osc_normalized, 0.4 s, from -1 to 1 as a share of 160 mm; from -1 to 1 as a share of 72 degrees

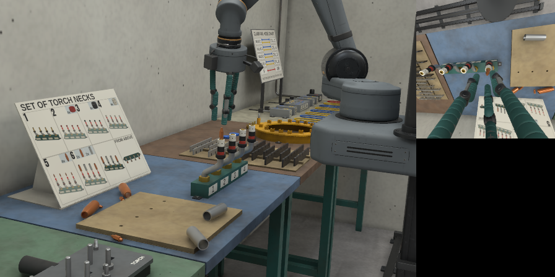R 459 -62 220, 11 -14 -98, -58 79 -17, 31. Base. Camera -125 1324 475, 40 -89 -21, -91 -42 3

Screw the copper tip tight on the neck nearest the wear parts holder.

[0.004, -0.001, 0.015, 0.077, 0.071, 0.075, 0.52, 0.000, 0.000, 0.000]
